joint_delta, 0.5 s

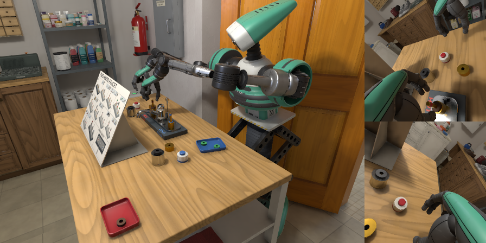R joints -18 70 52 113 66 -81 23, 450 -511 104, 1 0 -100, 95 -31 0, 54, tips 15 12 124, 23 82 126, 7 81 126, -10 40 66, -21 39 59. L joints 112 -14 -90 65 -99 60 -146, 485 -282 113, 0 0 -100, -64 77 0, 40, tips 15 -19 124, 24 -74 125, 7 -74 125, -10 -40 66, -21 -39 59. Torso joints 184. Base. Camera 904 801 519, -43 -79 -43, -87 49 -3

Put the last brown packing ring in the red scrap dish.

R500500500500500500500499t500500500i500500500m500500500r500500500l500500499 L482511481519483480514497t500498500i500503500m500502500r500500500l500501500 B500500500
